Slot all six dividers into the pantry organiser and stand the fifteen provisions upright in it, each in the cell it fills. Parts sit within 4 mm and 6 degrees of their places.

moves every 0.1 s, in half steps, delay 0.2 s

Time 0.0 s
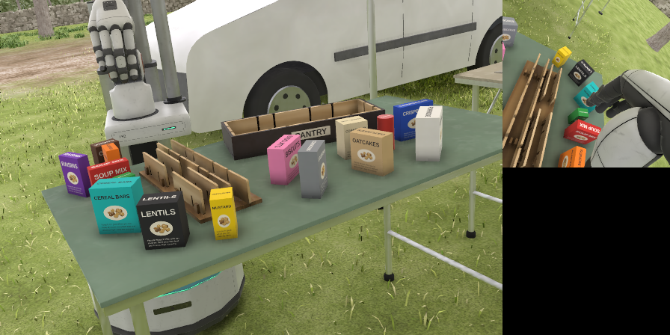C520 R413550592500600500522500402136t521485675i530648677m506649678r482650673l460647646e378476724

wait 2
Ri501500500m501500500r500485502l500497502
Ri503500500m502500500r501441491l502469509
Ri503500500m503500500r502417458l509424494
Rr503431425l510415454
Rr502469435l506447436
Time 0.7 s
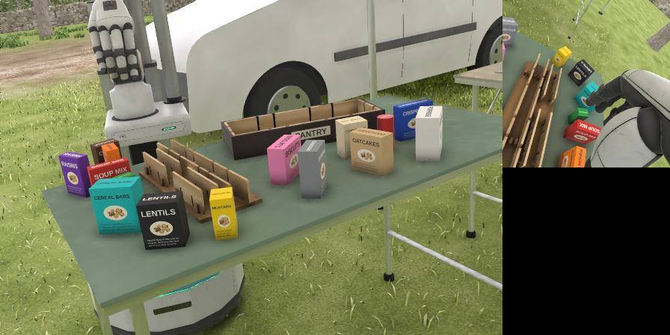C520 R413550592500600500522500402136t521485675i533648677m508649678r483587660l464607655e378476724

Rl501487452
Rr501500492l500501479
Rr501500497l501501493
R499494501
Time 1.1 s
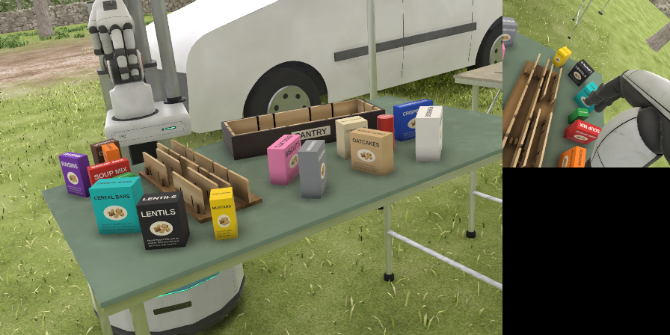C520 R413550592500600500522500402136t521484675i533648677m509649678r485556595l469555589e378476724

R499480501l501501498e500482500
R500464500e500464500
R499452499l500500499e500456500
R499450501e500460500
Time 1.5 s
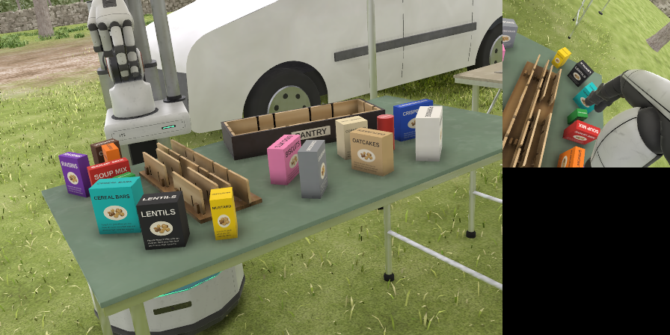C520 R413546592500600500522500402136t521484675i533648677m509649678r486557594l470556585e378472724

R499454501e500460500
R499460501i501500500e500460500
R500464500e501460499
R500474500e500460497
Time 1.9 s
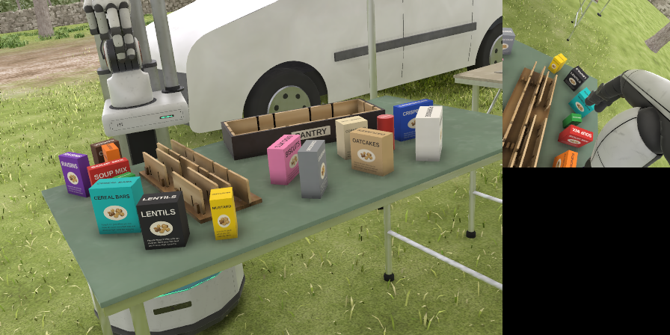C520 R413536592500600500522500402136t521484675i533648677m509649678r486557594l470555585e378463724

hold
hold
hold
hold
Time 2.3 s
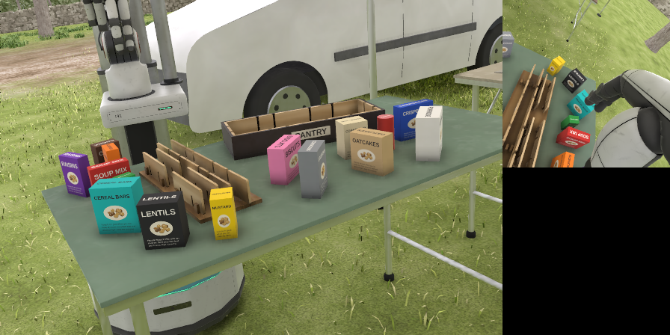C520 R413533592500600500522501402136t521484675i534648677m509649678r486557594l470555585e378458724

hold
R501502499500502500500t500504501i500493501m500496500
R506510497499506501500t500509501i500488501m500491500
R513520493497512503500t500511501i500486500m500488500
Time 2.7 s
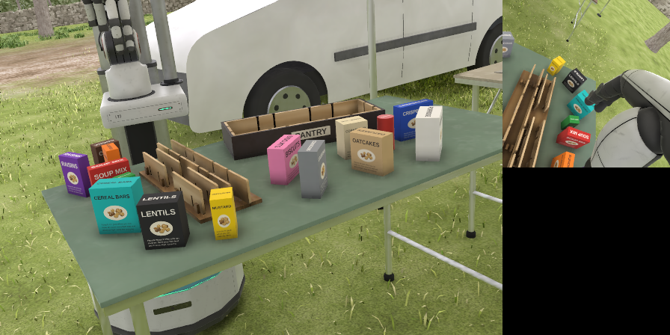C520 R413533592500600500521500402136t521485675i534646678m509648678r486557594l470555585e378458723

R517526489498516504500t500513500i500489500m500488500
R520532489497516506500t500512500i500488500m500488500
R522534488496516504500t500512500i500487500m500488500
R523534489496518504500t500513500i500488500m500488500
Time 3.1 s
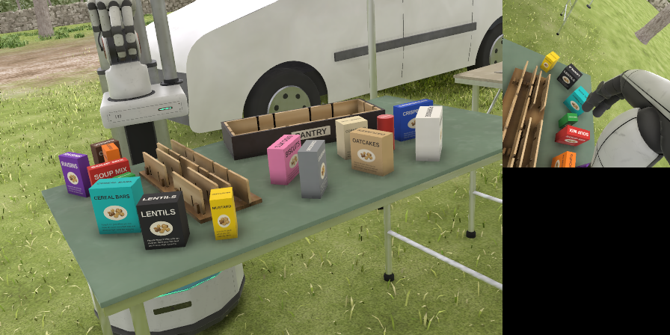C520 R416539590497600499510499401108t522501677i534629678m509633678r486557594l470555585e378457720

R524534488496520504500t500512500i500488500m500488500
R526538487494520506500t500511500i500488500m500488500
R526540487494520506500t500510500i500488500m500488500
R527542485493522504500t500510500i500488500m500488500
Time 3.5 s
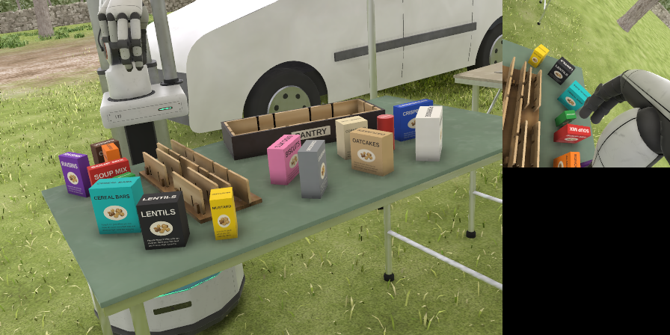C520 R422547587492600497495496400077t522516677i534612678m509617678r486557594l470555585e380456712

R532546484493526504500t500510500i500488500m500488500
R537554481491530505500t500509500i500488500m500488500
R540560478490532507500t500510500i500488500m500488500
R545570474488536508500t500510500i500488500m500488500
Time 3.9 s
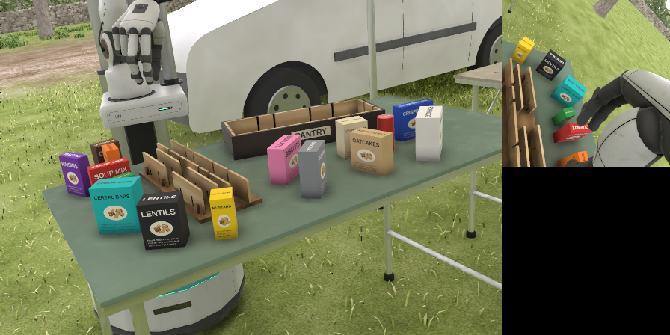C520 R429557583487599493476491403049t522529677i534596678m509601678r486557594l470555585e387457700

R549576473487538507500t500510500i500494500m500488500
R550576474486538505500t500511500i500495500m500495500
R547574474484538507500t500511500m500495500
R546574476484538507500t500504499i499496499m500497499l501500499
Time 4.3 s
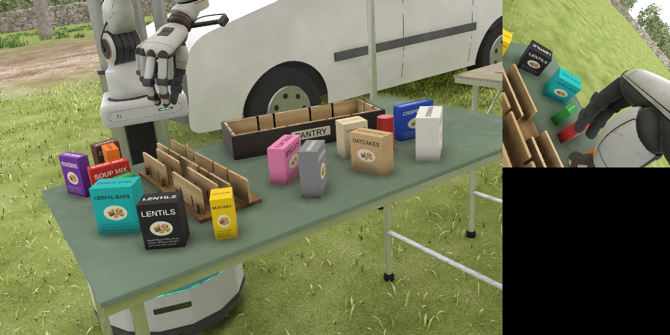C520 R439573577480597489450480416024t522541677i534586678m509587678r486557594l470555585e406464681

R547576474484538504500t499500500i500499500m500499500l501500500
R546572473484536504500t500501500m500499500
R545570474484534504500t501512497i499496498m500495498r500501498l500500498
R537564478484530504500t500503500i500501500m500499500r500501500l500500499
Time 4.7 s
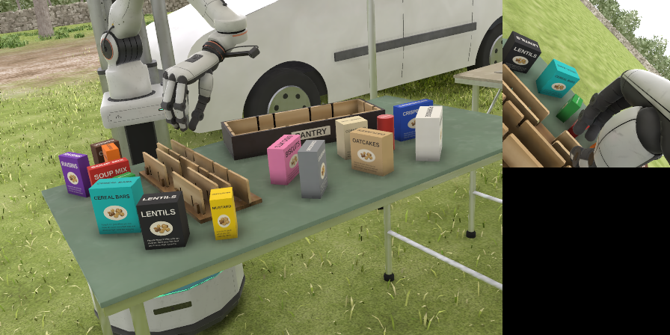C520 R449590570471595485429468437018t521545677i534583678m509585678r486557594l470555585e426481665

R527546485487522501500t500504499i500499499m500498499r500501500
R514526492492512500500t499495502i501503501m500502501r499500501l500500501
R504508499t499498501
Rr500500501
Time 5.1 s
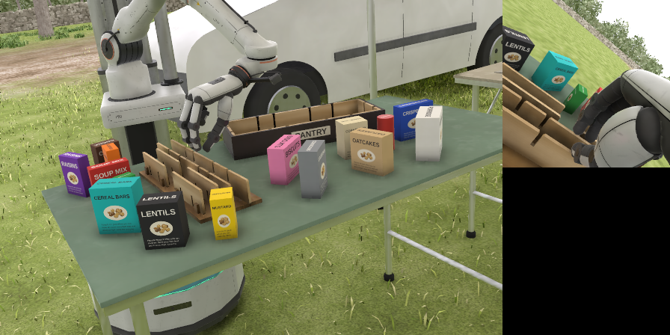C520 R456600566466592481420461454010t522551676i534582677m509583677r486557593l470555584e438498657

hold
R497498500
hold
hold
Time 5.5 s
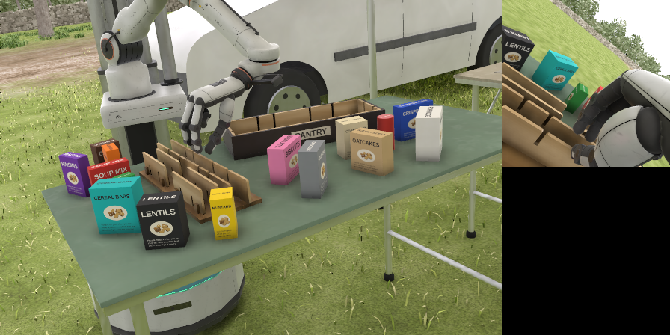C520 R456601566466592481420461454013t521549677i534584678m509584678r486557594l470555585e438498657

R496496501
hold
hold
hold
R497502503500502500500
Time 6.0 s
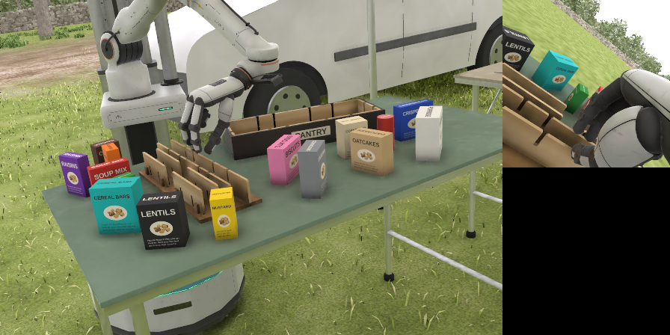C520 R456600566466592481420462453013t521549677i534584678m509584678r486557594l470555585e437497657

R497508503
R496518501
R496524501
R497526503
R499526501
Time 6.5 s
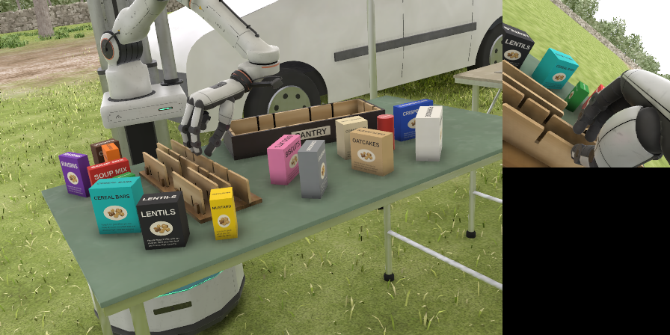C520 R455604566466592482420461454013t521549677i534584678m509584678r486557594l470555585e438500656

R499520501
R499512501
hold
hold
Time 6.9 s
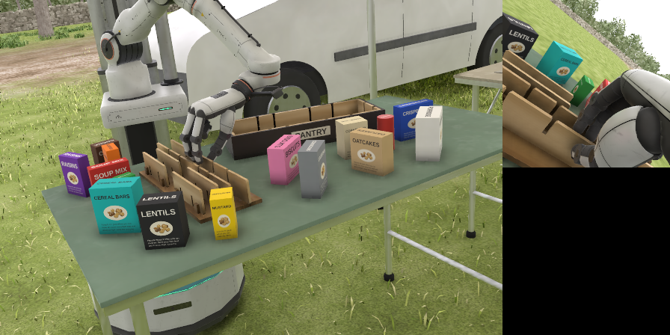C520 R455609566466592482420461454013t521549677i534584678m509584678r486557594l470555585e440502655

R496498501t500503500i500498500m500498500
Rt500505500i500496500m500496500
Rt500505500i500495500m500496500
R499498501t500505500i500495500m500496500
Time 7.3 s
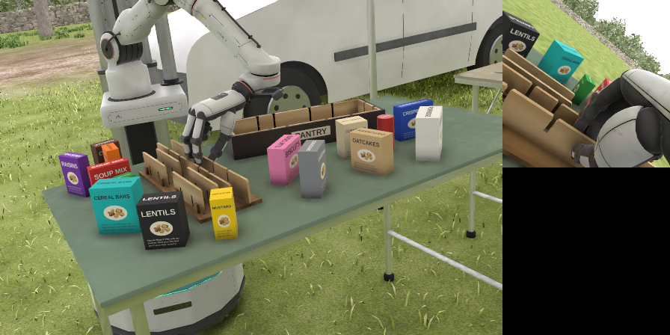C520 R455610566466592482420461454011t521551677i534583678m509583678r486557594l470555585e439502655

Rt500500499i500497500m501500500
Rt501508497i499497498m500497498r500500499l501500499
Rt502516494i498494497m500494496r500500496l501500496
Rt503522493i498492497m499491496
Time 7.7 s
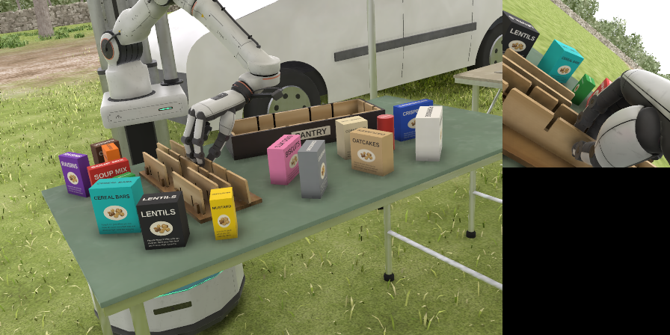C520 R455610566466592482420462454006t521552677i534579678m509580678r486557594l470555585e439502655

Ri498491497r500500496l501501496
Rt502518494r500500496l501501496
Rr500500496
Rr499501496l500501497
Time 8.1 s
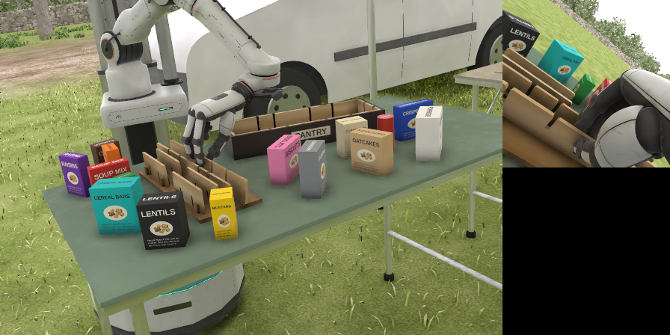C520 R455610566466592482420462454001t521556676i534579678m509579677r486557589l470556580e440502655

Rr499501496l500501497
hold
Rr500501496l500501497
R499496501
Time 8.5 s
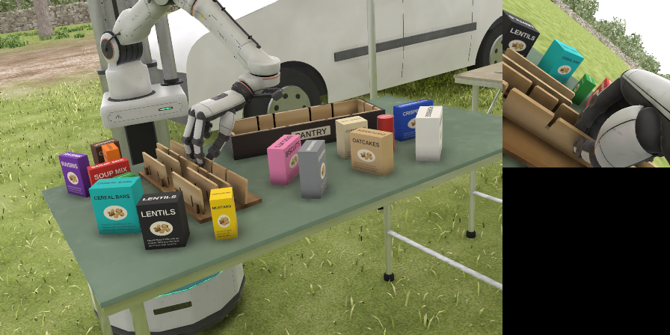C520 R455610566466592482420462454001t521556676i534579678m509579677r486558584l470558576e439502655

hold
Rr500502498l500501499
hold
hold
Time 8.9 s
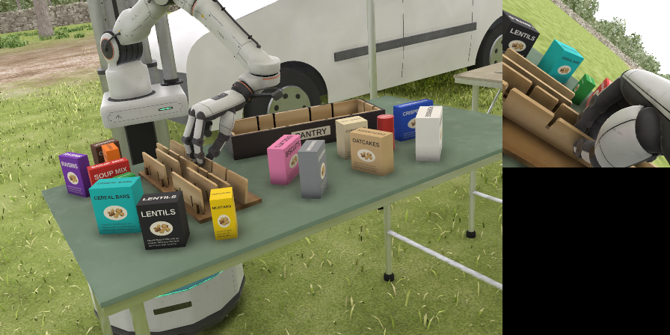C520 R455609566466592482420462454001t521556676i534578678m509579677r486559580l469559573e439502655

R497494503503500494500
R496492501506500489500
R493486498509500480500
R492484497513500476500
R492478497513500473500
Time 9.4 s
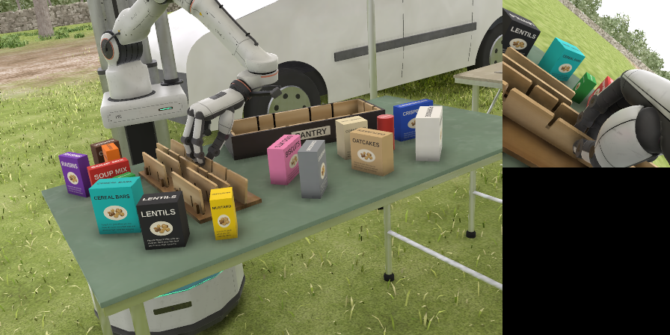C520 R455609567471595484418468453001t521556676i534578678m509579677r486560580l469559573e436498655

R492476497515502475500
R493470498512500480500
R494470500507500487500
R497474503t501517493r499501499
